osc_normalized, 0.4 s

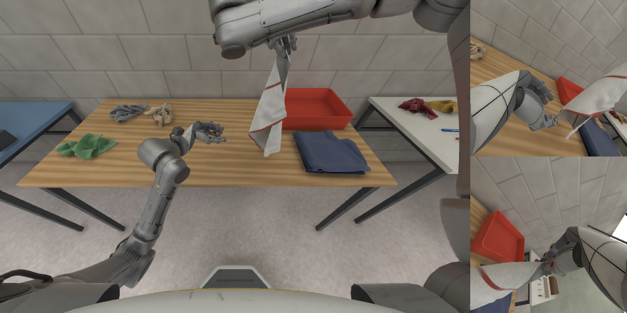R 676 -146 477, 5 -67 -74, 88 -32 35, 0, tips 18 47 134, 26 55 136, 9 53 136, -11 51 132. L 574 54 242, 24 -89 -38, -97 -26 0, 33, tips 15 -26 134, 25 -75 135, 7 -75 135, -12 -76 132. Base. Head 0 49. Camera 134 1 622, 66 0 -75, 0 -100 0

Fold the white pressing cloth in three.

[0.000, 0.000, 0.000, 0.000, 0.000, 0.000, 1.00, 0.000, 0.000, 0.000, 0.000, 0.000, 0.000, 0.000, 0.000, 0.000, 0.000, 0.000, 0.000, 0.000, 0.000, 0.000, 0.000, 0.000, 0.000, 0.37, 0.000, 0.000, 0.000, 0.000, 0.000, 0.000, 0.000, 0.000, 0.000, 0.000, 0.000, 0.000, 0.000, 0.000, 0.000, 0.000, 0.000]
